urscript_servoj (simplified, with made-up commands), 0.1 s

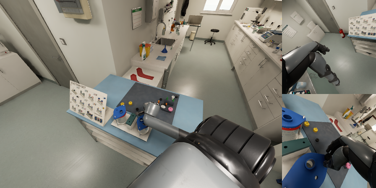R joints -18 35 -16 115 -6 -67 64, 441 -360 167, 0 -1 -100, 83 -56 0, 32, tips 16 22 124, 26 70 125, 6 71 124, -13 41 60. L joints -24 71 65 127 90 -97 16, 370 481 601, 0 0 -100, -100 0 0, 96, tips 17 13 122, 29 -106 123, 6 -107 125, -18 -107 121. Torso joints 929. Base. Head -38 45. Camera 113 -50 826, 56 -44 -71, -62 -79 0
right: servoj([-0.3108, 0.6137, -0.2862, 2.0132, -0.0997, -1.1768, 1.1086])
right: rq_move(171)
right: set_thumb([0.016, 0.022, 0.124])
right: set_index([0.026, 0.070, 0.125])
right: set_middle([0.006, 0.071, 0.124])
right: set_ring([-0.013, 0.041, 0.060])
left: servoj([-0.4234, 1.2328, 1.1370, 2.2226, 1.5660, -1.6914, 0.2738])
left: rq_move(0)
left: set_thumb([0.017, 0.013, 0.122])
left: set_index([0.029, -0.106, 0.123])
left: set_middle([0.006, -0.107, 0.125])
left: set_ring([-0.018, -0.107, 0.121])
set_torso([0.929])
set_base([0.000, 0.000, 0.0000])
set_head([-0.6647, 0.7851])

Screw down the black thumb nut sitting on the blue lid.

right: servoj([-0.3708, 0.8678, -0.2756, 2.0466, 0.2198, -0.8513, 0.7789])
right: rq_move(169)
right: set_thumb([0.017, 0.023, 0.124])
right: set_index([0.025, 0.071, 0.125])
right: set_middle([0.006, 0.071, 0.125])
right: set_ring([-0.013, 0.041, 0.066])
left: servoj([-0.4227, 1.2353, 1.1374, 2.2222, 1.5663, -1.6920, 0.2754])
set_head([-0.6634, 0.7852])
